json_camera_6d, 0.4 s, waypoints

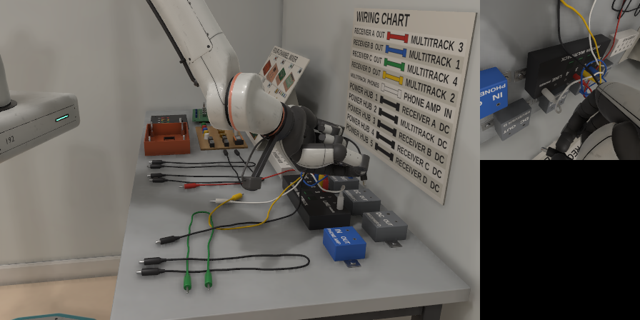R 229 19 804, 97 26 2, -6 15 99, 0, tips 24 54 155, 26 79 157, 9 64 89, -15 62 79, -32 59 72. Base. Camera 422, 0 -94 -34
{"arm": {"position": [0.229, 0.019, 0.804], "rotation": [-0.251, 0.954, -0.162, -0.062, 0.152, 0.986], "gripper": 0.000, "thumb": [0.024, 0.054, 0.155], "index": [0.026, 0.079, 0.157], "middle": [0.009, 0.064, 0.089], "ring": [-0.015, 0.062, 0.079], "little": [-0.032, 0.059, 0.072]}, "base": [0.000, 0.000, 0.000]}

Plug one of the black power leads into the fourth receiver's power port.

{"arm": {"position": [0.239, 0.022, 0.809], "rotation": [-0.337, 0.939, -0.067, 0.000, 0.071, 0.997], "gripper": 0.000, "thumb": [0.025, 0.059, 0.152], "index": [0.027, 0.073, 0.154], "middle": [0.009, 0.064, 0.090], "ring": [-0.015, 0.061, 0.079], "little": [-0.031, 0.059, 0.073]}, "base": [0.000, 0.000, 0.000]}
